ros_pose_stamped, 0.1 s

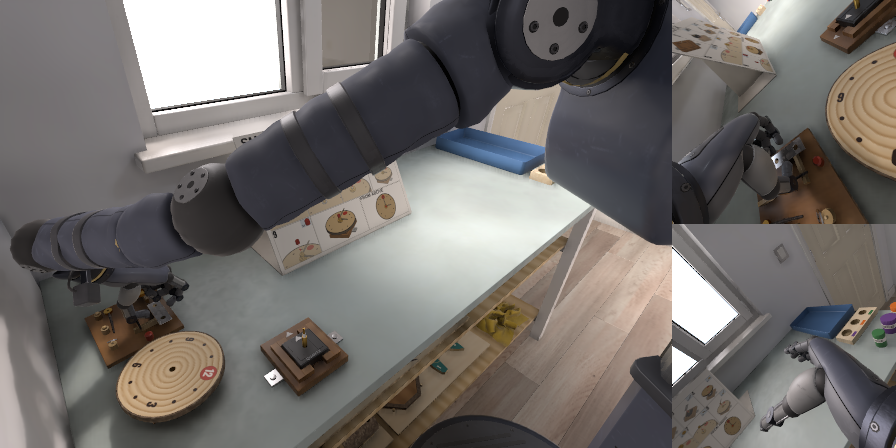R 435 -222 261, 36 88 -30, 92 -39 -3, 96, tips 15 -12 123, 21 106 124, 4 106 125, -13 107 122, -28 104 102. L 248 691 17, 7 5 -100, -55 83 0, 17, tips 17 -25 107, 17 -69 108, 6 -44 74, -10 -40 66, -21 -39 59. Base. Camera -274 444 497, 84 -13 -52, -15 -99 0
right_pose: {position: {x: 0.4350, y: -0.2223, z: 0.2610}, orientation: {x: -0.677, y: -0.438, z: -0.486, w: 0.337}}
right_gripper: {position: 0.0960}
right_thumb: {thumb_x: 0.0149, thumb_y: -0.0120, thumb_z: 0.1231}
right_index: {index_x: 0.0211, index_y: 0.1056, index_z: 0.1242}
right_middle: {middle_x: 0.0039, middle_y: 0.1063, middle_z: 0.1253}
right_ring: {ring_x: -0.0126, ring_y: 0.1067, ring_z: 0.1216}
right_little: {little_x: -0.0281, little_y: 0.1044, little_z: 0.1022}
left_pose: {position: {x: 0.2479, y: 0.6911, z: 0.0173}, orientation: {x: -0.287, y: 0.957, z: 0.013, w: 0.042}}
left_gripper: {position: 0.0165}
left_thumb: {thumb_x: 0.0173, thumb_y: -0.0249, thumb_z: 0.1065}
left_index: {index_x: 0.0171, index_y: -0.0692, index_z: 0.1078}
left_middle: {middle_x: 0.0065, middle_y: -0.0437, middle_z: 0.0744}
left_ring: {ring_x: -0.0100, ring_y: -0.0403, ring_z: 0.0661}
left_little: {little_x: -0.0214, little_y: -0.0394, little_z: 0.0593}
base: {forward: 0.0000, left: 0.0000, turn_left: 0.000}

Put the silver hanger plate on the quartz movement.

right_pose: {position: {x: 0.4349, y: -0.2225, z: 0.2610}, orientation: {x: -0.677, y: -0.438, z: -0.486, w: 0.337}}
left_pose: {position: {x: 0.2477, y: 0.6911, z: 0.0137}, orientation: {x: -0.287, y: 0.957, z: 0.014, w: 0.042}}
left_gripper: {position: 0.0169}
left_thumb: {thumb_x: 0.0164, thumb_y: -0.0246, thumb_z: 0.1069}
left_index: {index_x: 0.0171, index_y: -0.0693, index_z: 0.1077}
left_middle: {middle_x: 0.0065, middle_y: -0.0436, middle_z: 0.0744}
left_ring: {ring_x: -0.0096, ring_y: -0.0404, ring_z: 0.0655}
left_little: {little_x: -0.0209, little_y: -0.0394, little_z: 0.0587}
